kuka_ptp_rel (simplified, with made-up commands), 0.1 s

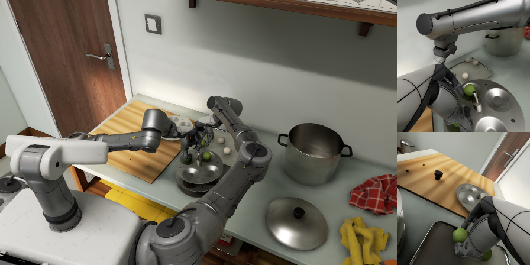R joints 75 38 -65 62 111 -64 -38, 763 -117 850, -14 5 -99, 32 95 0, 18, tips 14 26 134, 16 73 135, 6 47 79, -11 44 71. L joints 65 22 -54 115 43 -84 76, 578 -136 949, -11 -31 -94, -93 37 -1, 17, tips 16 -28 122, 18 -73 124, 7 -48 71, -11 -45 63. Torso joints 628. Base. Camera -237 -385 1768, 74 21 -64, 27 -96 -1

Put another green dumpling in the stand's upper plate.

R: PTP_REL {A1 0.16, A2 0.15, A3 0.08, A4 0.17, A5 0.03, A6 -0.16, A7 0.18}
R: GRIP(1.6)
R: SET_thumb({thumb_x 0.0, thumb_y 1.2, thumb_z -0.5})
R: SET_index({index_x 0.3, index_y -1.1, index_z -0.4})
R: SET_middle({middle_x 0.1, middle_y -0.1, middle_z -1.6})
R: SET_ring({ring_x 0.0, ring_y 0.0, ring_z -1.9})
L: PTP_REL {A1 -0.18, A2 0.80, A3 0.67, A4 -1.28, A5 -0.69, A6 -0.30, A7 0.68}
L: GRIP(18.7)
L: SET_middle({middle_x 0.0, middle_y -0.3, middle_z 3.3})
L: SET_ring({ring_x 0.0, ring_y 0.8, ring_z 2.0})
